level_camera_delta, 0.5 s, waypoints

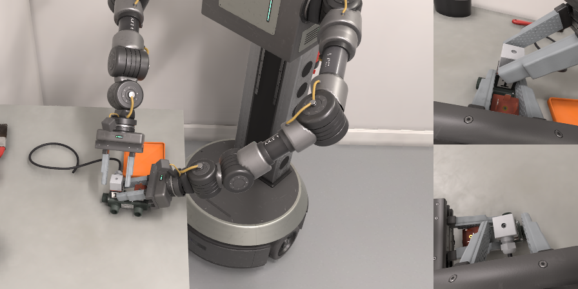R -145 1072 985, -4 72 -69, -100 0 5, 45. L -127 1103 983, -94 34 5, 6 0 100, 30. Camera 1150, 6 68 73, 100 -9 0

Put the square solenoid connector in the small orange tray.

R500500500499500501455 L500500500500500500470
